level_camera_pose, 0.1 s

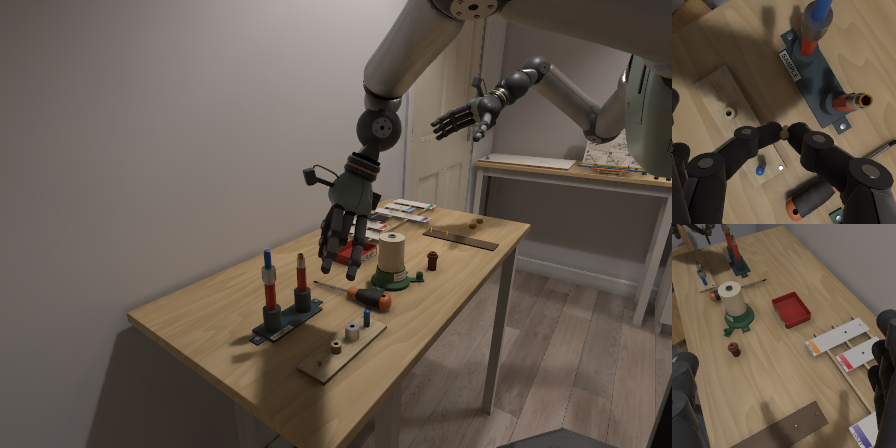R 330 122 1068, -77 51 -38, -46 -4 89, 126, tips 0 -75 145, 23 74 147, 0 74 147, -23 74 147. L -21 278 629, -40 90 -16, -29 4 96, 2, tips 0 11 145, 23 -81 144, 0 -8 146, -23 -81 144. Base. Camera 1238, 0 34 94, 100 1 0
R582531517423551462454496589126t500500500i500500500m500500500r500500500 L495570407460590484471504596002t500500500i500500500m500500500r500500500 B500500500

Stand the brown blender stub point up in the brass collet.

R583530517423551462454496589126 L491564417460590485473504596000t500489495i500502501m500515492r500502501
